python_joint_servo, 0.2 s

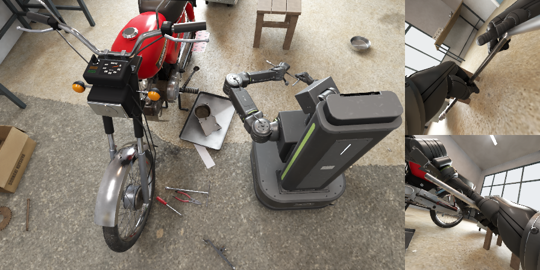R joints 22 40 -34 100 -48 19 118, 546 -83 258, 33 81 -49, 58 24 78, 0, tips 56 80 66, 19 39 55, 4 42 53, -10 35 39, -25 37 43. L joints 91 27 -104 100 34 -42 56, 593 -24 274, 39 -5 -92, -66 68 -31, 0, tips 9 -46 98, 16 -31 99, 5 -39 52, -8 -36 47, -18 -35 43. Torso joints 17. Base. Camera -512 425 1551, 47 5 -88, -3 -100 -7
right.servo_j([0.380, 0.698, -0.595, 1.753, -0.843, 0.337, 2.054])
right.gripper.move(0.000)
right.move_thumb(0.056, 0.080, 0.066)
right.move_index(0.019, 0.039, 0.055)
right.move_middle(0.004, 0.042, 0.053)
right.move_ring(-0.010, 0.035, 0.039)
right.move_little(-0.025, 0.037, 0.043)
left.servo_j([1.595, 0.464, -1.808, 1.742, 0.597, -0.741, 0.971])
left.gripper.move(0.000)
left.move_thumb(0.009, -0.046, 0.098)
left.move_index(0.016, -0.031, 0.099)
left.move_middle(0.005, -0.039, 0.052)
left.move_ring(-0.008, -0.036, 0.047)
left.move_little(-0.018, -0.035, 0.043)
torso.move(0.017)
base.move(0.000, 0.000, 0.000)

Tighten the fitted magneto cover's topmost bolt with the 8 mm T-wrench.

right.servo_j([0.433, 0.746, -0.555, 1.755, -0.773, 0.365, 2.146])
right.move_thumb(0.054, 0.080, 0.067)
right.move_index(0.019, 0.040, 0.050)
right.move_middle(0.004, 0.043, 0.048)
right.move_ring(-0.010, 0.038, 0.039)
right.move_little(-0.024, 0.038, 0.043)
left.servo_j([1.692, 0.389, -1.790, 1.695, 0.696, -0.793, 0.936])
left.move_thumb(0.021, -0.077, 0.071)
left.move_index(0.024, -0.002, 0.069)
left.move_middle(0.005, -0.038, 0.053)
left.move_ring(-0.008, -0.036, 0.046)
left.move_little(-0.018, -0.034, 0.043)
torso.move(0.015)
